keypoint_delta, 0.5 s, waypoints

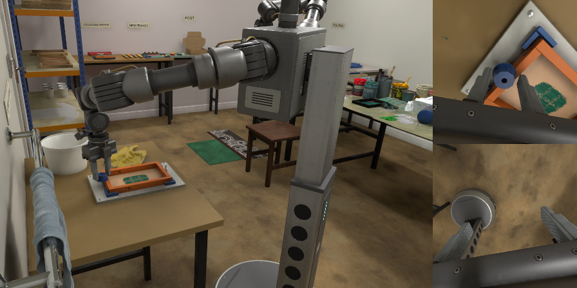R 232 302 1770, 0 100 0, 49 0 87, 110. L -385 584 1112, 0 100 0, 59 0 81, 42. Base. Camera 643, 2 37 93, 100 -4 0

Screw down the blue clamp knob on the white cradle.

R500500500 L500500500461501512540500488 B500500500
